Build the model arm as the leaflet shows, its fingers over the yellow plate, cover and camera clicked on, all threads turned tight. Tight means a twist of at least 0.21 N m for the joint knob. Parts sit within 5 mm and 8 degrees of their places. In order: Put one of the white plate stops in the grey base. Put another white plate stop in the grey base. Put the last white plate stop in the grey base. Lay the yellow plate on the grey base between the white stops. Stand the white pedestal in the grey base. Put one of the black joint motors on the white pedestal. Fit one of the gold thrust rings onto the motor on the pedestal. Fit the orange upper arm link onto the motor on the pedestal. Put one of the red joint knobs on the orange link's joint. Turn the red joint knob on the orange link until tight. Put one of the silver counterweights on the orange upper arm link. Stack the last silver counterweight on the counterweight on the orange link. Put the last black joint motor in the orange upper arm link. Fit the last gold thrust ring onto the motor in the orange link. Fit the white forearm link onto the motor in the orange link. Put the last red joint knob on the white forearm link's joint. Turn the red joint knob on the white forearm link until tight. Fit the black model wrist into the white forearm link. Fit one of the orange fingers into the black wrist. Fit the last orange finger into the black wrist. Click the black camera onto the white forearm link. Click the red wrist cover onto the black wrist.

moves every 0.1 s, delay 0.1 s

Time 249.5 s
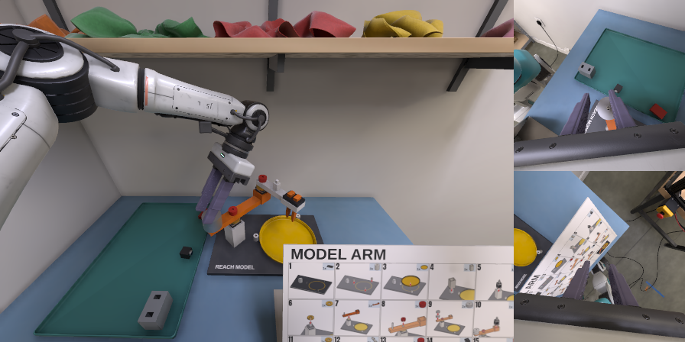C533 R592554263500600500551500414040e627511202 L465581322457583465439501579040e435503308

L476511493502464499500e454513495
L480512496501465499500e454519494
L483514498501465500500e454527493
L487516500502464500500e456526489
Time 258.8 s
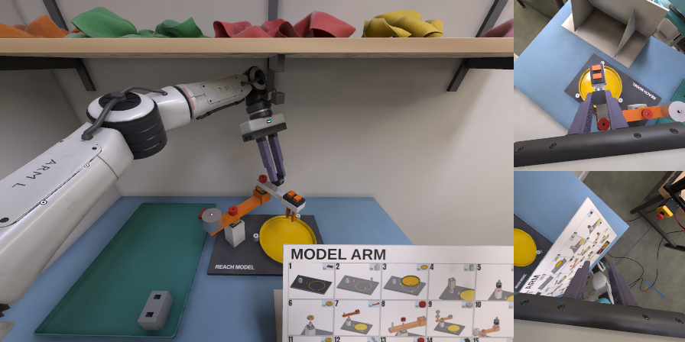C533 R592554263500600499551499414040e627511202 L516571351528590468426499432025e451520314

hold
L501498500
hold
hold
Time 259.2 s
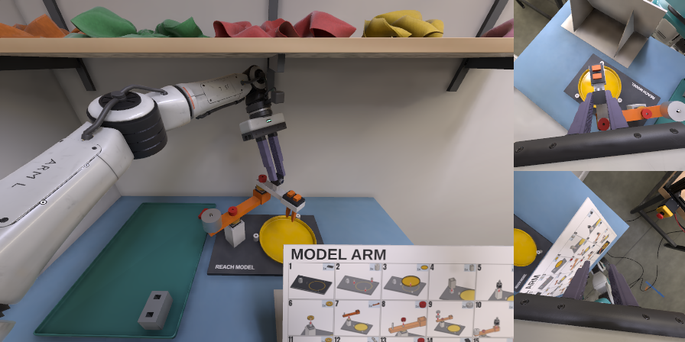C533 R592554263500600499551499414040e627511202 L516571351528590467426498432025e451520314

L501498500
hold
L501497500
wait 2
L501500500
L501502500500500499513
hold
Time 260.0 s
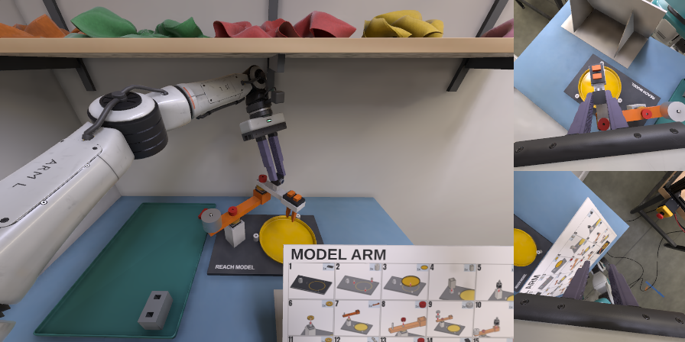C533 R592554263500600499551499414040e627511202 L516571351528590467426498433025e451520314

L500501500
hold
hold
L500497500500500498500
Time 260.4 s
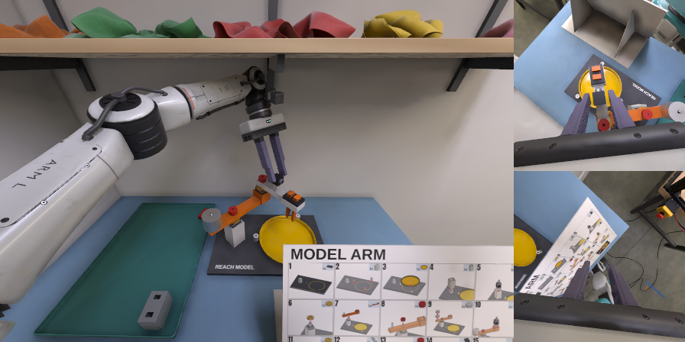C533 R592554263500600499551499414040e627511202 L516571351528590467426499433038e451520314

L500494500500500495504e488495499
L500490500500500491500
L498488501500500488500
L490495506500498492500
